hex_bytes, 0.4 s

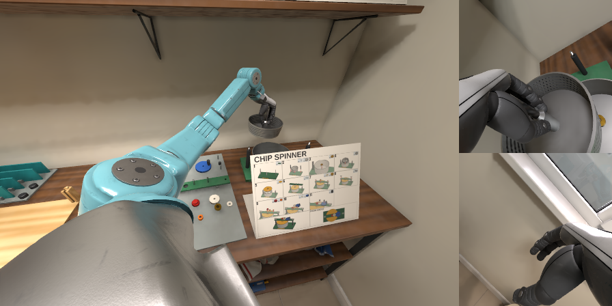R 518 294 -237, 0 100 0, 96 0 29, 60, tips 15 9 125, 24 84 126, 6 84 125. L 166 317 649, 0 100 1, -83 1 -56, 11, tips 16 -32 124, 25 -58 126, 6 -58 125. Base. Head 58 38. Camera 577, 0 61 79, 100 0 0

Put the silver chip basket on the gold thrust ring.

800800800800800800606800800800800800800800800800A80746A928087F9A2BFE7800800800800800800800800800800800800800800
